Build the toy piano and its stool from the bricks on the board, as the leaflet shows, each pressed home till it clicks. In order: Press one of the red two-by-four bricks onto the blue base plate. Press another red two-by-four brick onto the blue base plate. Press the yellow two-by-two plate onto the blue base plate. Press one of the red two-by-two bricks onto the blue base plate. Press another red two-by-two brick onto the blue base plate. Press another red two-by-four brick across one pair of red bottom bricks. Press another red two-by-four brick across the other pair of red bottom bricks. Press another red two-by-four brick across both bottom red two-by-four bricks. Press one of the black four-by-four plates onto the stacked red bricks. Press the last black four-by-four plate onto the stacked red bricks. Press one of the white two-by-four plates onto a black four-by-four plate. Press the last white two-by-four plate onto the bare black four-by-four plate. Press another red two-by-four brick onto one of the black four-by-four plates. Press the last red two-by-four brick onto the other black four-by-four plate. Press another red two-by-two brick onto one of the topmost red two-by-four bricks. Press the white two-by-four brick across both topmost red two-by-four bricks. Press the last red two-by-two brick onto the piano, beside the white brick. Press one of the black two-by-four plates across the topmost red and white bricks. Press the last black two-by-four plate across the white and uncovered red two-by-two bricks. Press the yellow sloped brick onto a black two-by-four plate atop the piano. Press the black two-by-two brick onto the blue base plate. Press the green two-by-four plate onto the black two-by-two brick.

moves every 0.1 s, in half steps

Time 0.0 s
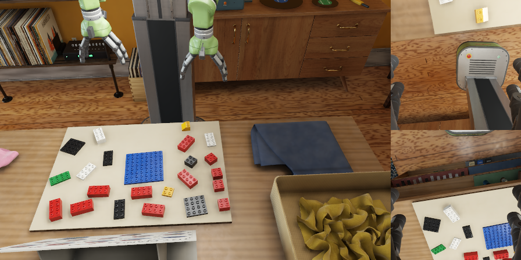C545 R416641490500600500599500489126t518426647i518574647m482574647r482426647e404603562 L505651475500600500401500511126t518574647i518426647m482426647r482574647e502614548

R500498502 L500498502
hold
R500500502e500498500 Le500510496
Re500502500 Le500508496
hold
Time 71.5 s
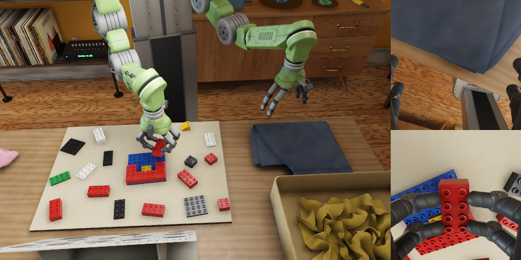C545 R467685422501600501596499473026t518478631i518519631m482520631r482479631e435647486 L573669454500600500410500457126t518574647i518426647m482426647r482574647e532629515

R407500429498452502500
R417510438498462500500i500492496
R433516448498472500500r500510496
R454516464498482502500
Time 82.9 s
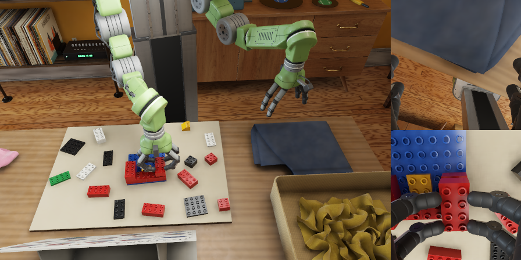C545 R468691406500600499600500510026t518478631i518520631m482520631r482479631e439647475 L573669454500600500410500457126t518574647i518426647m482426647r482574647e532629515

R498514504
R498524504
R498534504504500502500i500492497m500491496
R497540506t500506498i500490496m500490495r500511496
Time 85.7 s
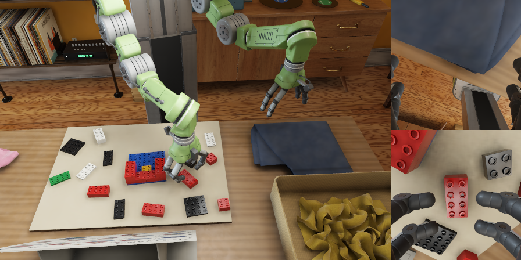C545 R489690399499600500575500566041t518472630i518529631m482529630r482472630e451639465 L573669454500600500410500457126t518574647i518426647m482426647r482574647e532629515

R502500500500498498500
hold
hold
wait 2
R496500502
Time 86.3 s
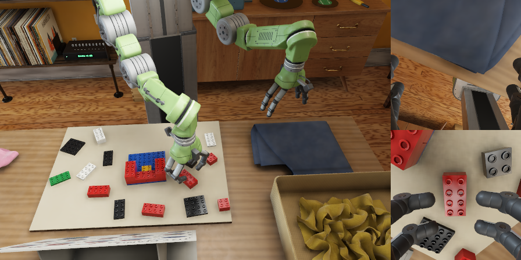C545 R490690399500600500574500567041t518472630i518529631m482529630r482472630e451639465 L573669454500600500410500457126t518574647i518426647m482426647r482574647e532629515

R494500501
hold
hold
hold
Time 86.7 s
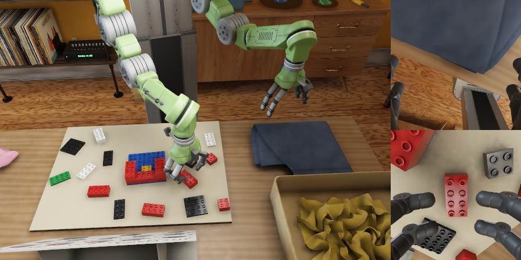C545 R489690399500600500574500567041t518472630i518529631m482529630r482472630e450639465 L573669454500600500410500457126t518574647i518426647m482426647r482574647e532629515

R500516502
R500532502
R500534502
R498528502
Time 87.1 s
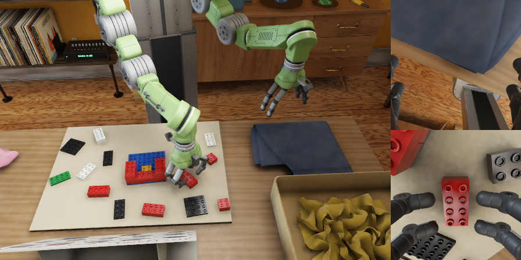C545 R489695399500600500574500567041t518472630i518529631m482529630r482472630e450640465 L573669454500600500410500457126t518574647i518426647m482426647r482574647e532629515

R498520502498502500500
R498512502
R498504502
R498502502
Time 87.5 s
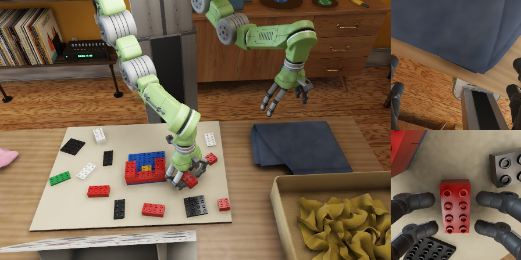C545 R489699399500600500575500567041t518472630i518529631m482529630r482472630e450641465 L573669454500600500410500457126t518574647i518426647m482426647r482574647e532629515

hold
hold
Rt500503500i500497500m500497500r500503500
Rt500505500i500495500m500495500r500505500
Ri500495500
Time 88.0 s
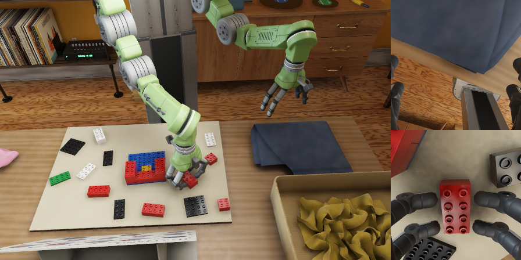C545 R489699399500600500575500567034t518475630i518525631m482525630r482475630e450641465 L573669454500600500410500457126t518574647i518426647m482426647r482574647e532629515

Ri500495500m500495500r500505500
Rt500502500i500495500m500495500r500505500
Ri500495500m500495500
Rt500503500i500497500r500500501
Rt500503500i500500499m500501500
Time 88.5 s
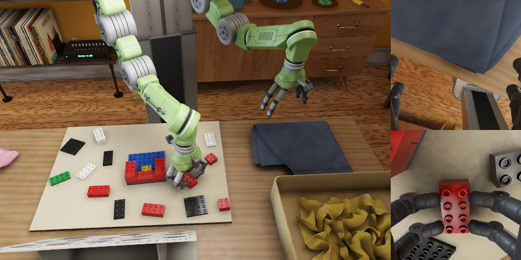C545 R489699399500600499575501567027t518478631i518521631m482521631r482478631e450641465 L573669454500600500410500457126t518574647i518426647m482426647r482574647e532629515

Rt500501499i500496498m500496498r500505498
Rt500502498i500494497m500494497r500507497
Ri500493498m500492497r500507497
Rm500494498
hold
R496496500t500503499m500493498r500508497
R496492500t500504499i500493498
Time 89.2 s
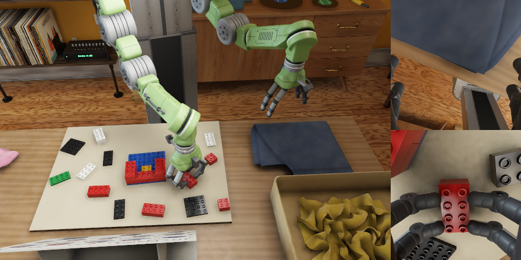C545 R489698399500600500575500566026t518478630i518520630m482520631r482479630e450641465 L573669454500600500410500457126t518574647i518426647m482426647r482574647e532629515

R496480502500498500500i500492497m500492497r500509497
R492466503500496500500t500505498i500491496m500491496r500510496
R478448502500486500500i500490495m500490495r500511495
R460434504500474500500t500506497i500489495m500489495r500512494
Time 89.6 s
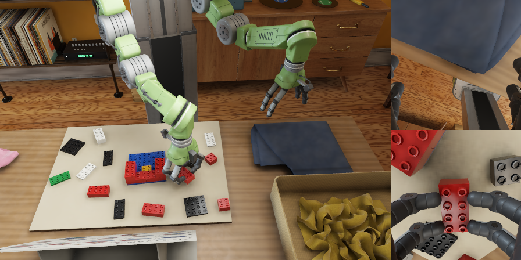C545 R486690399500600499570501572026t518478630i518520631m482520631r482479631e449640466 L573669454500600500410500457126t518574647i518426647m482426647r482574647e532629515

R438432504500454500500i500490495
R420442506502434500500m500490496r500511495
R412468505502422502500i500491496
R412492505500420502500t500505498m500491496
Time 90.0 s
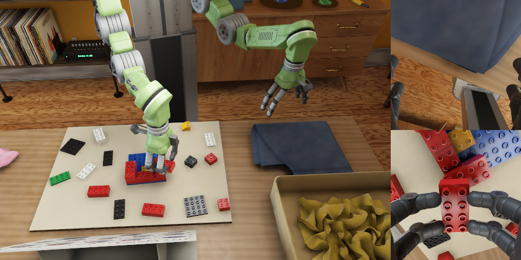C545 R470680400500600499528501596026t518478630i518520631m482520631r482479631e442638469 L573669454500600500410500457126t518574647i518426647m482426647r482574647e532629515

R422510506500430502500r500510495
R432518505500444502500
R448516503502462502500
R466510503500478502500i500492496m500492496r500510496e487492507 Le500502498
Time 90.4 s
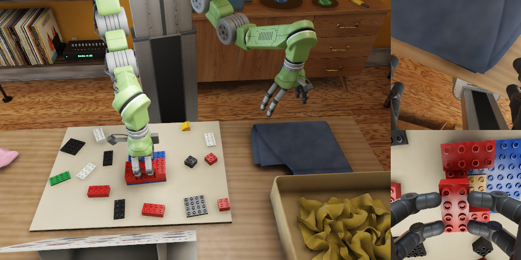C545 R457684400500600500492500600026t518478630i518520631m482520631r482479631e436638472 L573669454500600500410500457126t518574647i518426647m482426647r482574647e532629515

R484504504500490500500
Rt500504498
R498500502
hold
R498500502500502502500
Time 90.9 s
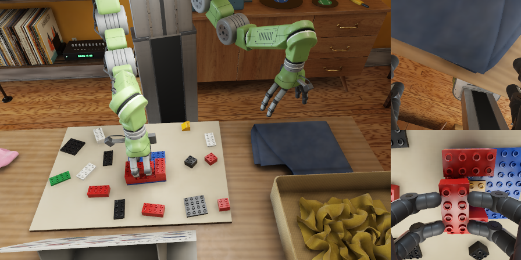C545 R456684401500600500489500599026t518478630i518520631m482520631r482479631e435637473 L573669454500600500410500457126t518574647i518426647m482426647r482574647e532629515

R498504502499502506500
R500508504499502510500
R500512504499502508500
R500514502
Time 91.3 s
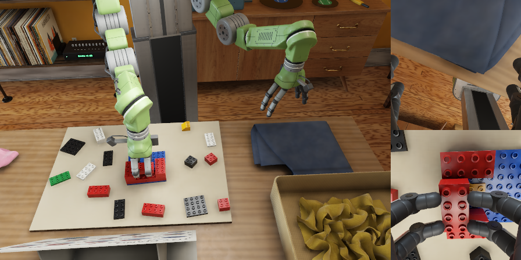C545 R456686401495600500490500600026t518478630i518520631m482520631r482479631e436638474 L573669454500600500410500457126t518574647i518426647m482426647r482574647e532629515

R502510502
R504502502
R502502502500500496500
R500504502501500494500
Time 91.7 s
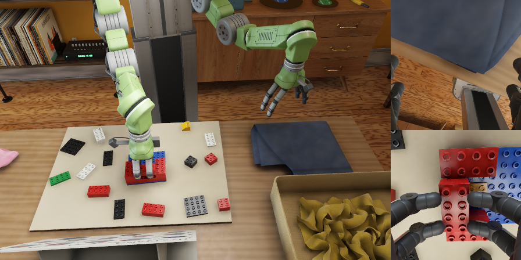C545 R456688401496600499491500600026t518478630i518520631m482520631r482479631e436638474 L573669454500600500410500457126t518574647i518426647m482426647r482574647e532629515

R498510502501500492500
R496512502
R496510502500500496500
R496508500
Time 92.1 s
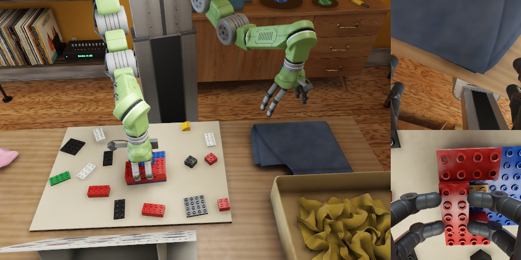C545 R456690401500600500491500600026t518478630i518520631m482520631r482479631e435640474 L573669454500600500410500457126t518574647i518426647m482426647r482574647e532629515

R498508502
R498508502
R498516502
R496524502500500498500
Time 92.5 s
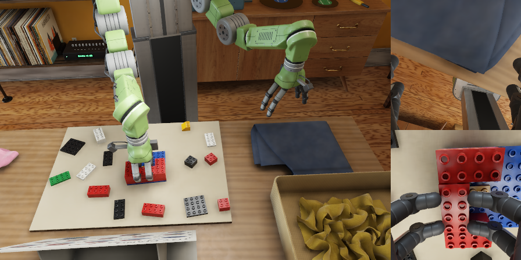C545 R456691401500600500491500600026t518478630i518520630m482520630r482479631e435640474 L573669454500600500410500457126t518574647i518426647m482426647r482574647e532629515

R496534504t500505497i500491497m500491496r500511495
R497540506t500506498i500489496m500489496r500512495
R497536506502500502500t500507498i500487496m500487496r500513495
R497534506505500506500t500509497i500484494m500484494r500516493
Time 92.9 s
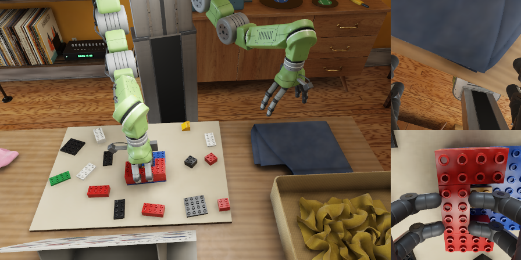C545 R456693401501600498491502600026t518478629i518521628m482521629r482479629e435641475 L573669454500600500410499457126t518574647i518426647m482426647r482574647e532629515

R497534506505500506500
Ri500483494
hold
hold
R496518504t500505499i500491498m500491498r500509498
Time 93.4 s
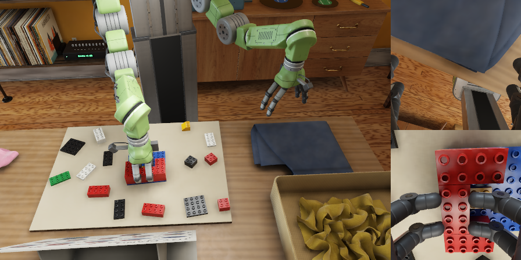C545 R456693401500600498491502600026t518478629i518521628m482521628r482479629e435641474 L573669454500600500410500457126t518574647i518426647m482426647r482574647e532629515

R498504502504500500500t500501500i500499500m500499500r500501500
R498500500504500498500t500499500i500501500m500501500r500499500
Rt500498500i500502500m500502500
Rt500496500i500502500m500502500r500497500
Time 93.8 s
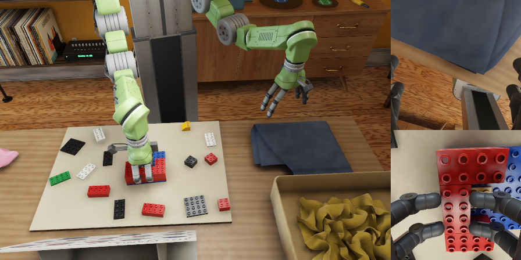C545 R456692400501600500491500600028t518478629i518522629m482522629r482479629e435641474 L573669453500600500410500457126t518574647i518426647m482426647r482574647e532629515

R498498504t500496500i500503500m500503500r500497500
R498492504t500492501i500510501m500509501r500491501
R498486502t500491504i500511505m500511505r500489505
R494476503i500509505
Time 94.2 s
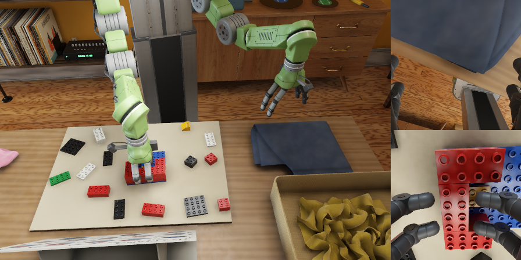C545 R456691401501600500491500600044t518469631i518530631m482529631r482471631e435640474 L573669454500600500410500457126t518574647i518426647m482426647r482574647e532629515

R486468503500502500500t500496503
R459468510500504500500i500502501r500498501
R427474517500506500500
R398482524500510500500
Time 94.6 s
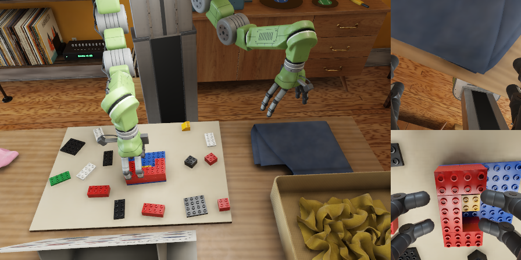C545 R447685403501600500493500600053t518466634i518534634m482534634r482466634e432639477 L573669454500600500410500457126t518574647i518426647m482426647r482574647e532629515

R382490528500514502500
R374500531502516502500
R374506531502518502500
R373508533500518502500
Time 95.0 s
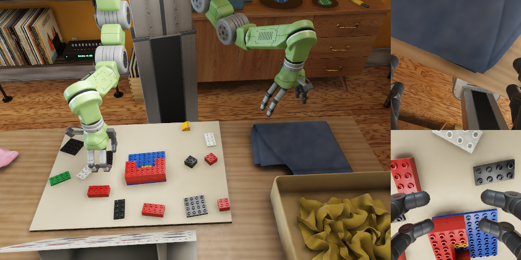C545 R422684409501600500505500600053t518465634i518534634m482534634r482466634e424639484 L573669454500600500410500457126t518574647i518426647m482426647r482574647e532629515

R375506535500520502500
R375506538500520502500
R375506540500520502500
R378508548500518502500
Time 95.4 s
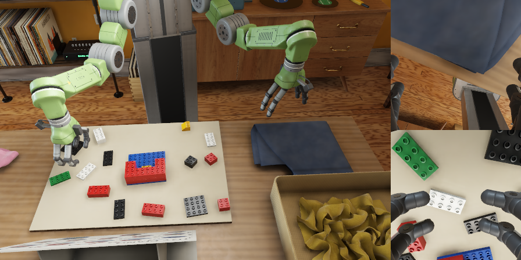C545 R396685416501600499519501598053t518465634i518534634m482534634r482466634e419640488 L573669454500600500410500457126t518574647i518426647m482426647r482574647e532629515

R383508554502518502500
R386508564502518502500
R392506567500516502500
R412506565500512502500
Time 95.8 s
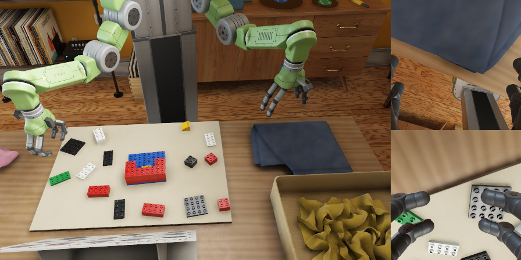C545 R372687429501600499531500595053t518465634i518534634m482534634r482466634e414640491 L573669454500600500410500457126t518574647i518426647m482426647r482574647e532629515

R431504557500508504500
R456502543
R475502527502502502500
R487500513
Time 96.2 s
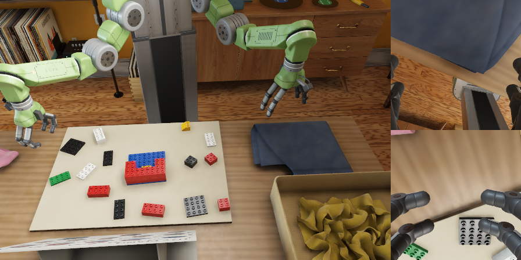C545 R361688438500600500535500594053t518465634i518534634m482534634r482466634e412640493 L573669454500600500410500457126t518574647i518426647m482426647r482574647e532629515

hold
hold
hold
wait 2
R502500504
